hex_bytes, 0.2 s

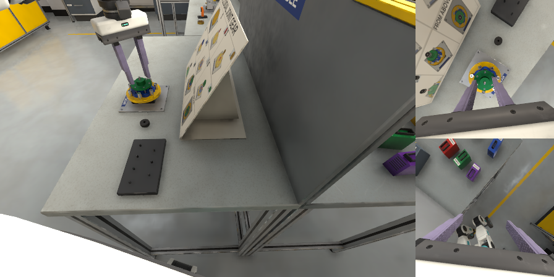R 391 157 63, 0 100 0, 57 0 -82, 128. L -221 299 520, 1 100 0, -75 0 -66, 46. Base. Head 15 49. Camera 387, 0 76 65, 100 0 0

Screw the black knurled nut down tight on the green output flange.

8008008008008008000009218987058018007ABA4B800800800800800
